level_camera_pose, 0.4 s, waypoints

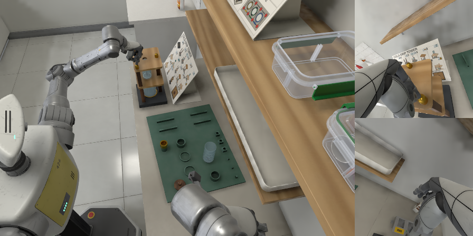R 144 671 169, 0 100 0, 100 0 1, 104, tips 9 -10 133, 25 112 135, 7 113 135, -11 113 131. L -214 852 1070, 1 100 1, -73 1 -68, 0, tips 22 -47 87, 21 -41 130, 7 -47 80, -10 -43 72. Base. Camera 1200, 0 78 62, 100 0 0
R536668292500600500600500501104t500500500i500500500m500500500r500500500 L447713517501600501427501432000t500500500i500500500m500500500r500500500 B500500500

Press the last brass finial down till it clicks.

R537668294500600500600500501104 L446708518500600500427500432000t500499500i497484506
